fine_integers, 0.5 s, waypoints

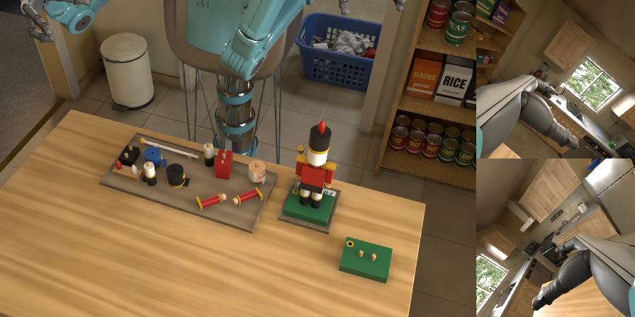R 546 -143 1401, 11 99 -10, 99 -12 -10, 96, tips 15 -12 123, 21 106 124, 4 106 125. L 370 441 1457, 79 60 -14, 60 -80 0, 96, tips 15 10 124, 21 -103 125, 4 -104 125. Base. Camera 1273 533 1972, -63 -26 -73, -37 93 -1
54570,-14341,140134,-14135,-11436,-11684,9600,1502,-1199,12308,2122,10561,12426,404,10631,12533,36957,44090,145661,-19876,-6647,-17334,9600,1528,994,12353,2114,-10318,12477,407,-10425,12529,0,0,0

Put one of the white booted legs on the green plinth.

54595,-14357,140134,-14134,-11432,-11680,9600,1500,-1198,12308,2123,10560,12426,403,10630,12534,46488,35112,145461,-21022,-5963,-17356,5279,1537,-1528,12451,2109,-7919,12563,412,-8031,12529,2,-1,0
